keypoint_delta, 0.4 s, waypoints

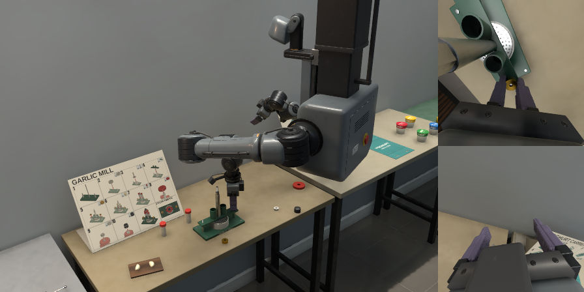R 160 779 1990, -34 58 74, 52 -54 66, 94. L 20 1027 1579, 0 100 0, 1 0 100, 24. Base. Camera 1919, -2 43 90, 100 4 0

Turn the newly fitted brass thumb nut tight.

R500500500 L499502498511500475493500527 B500500500
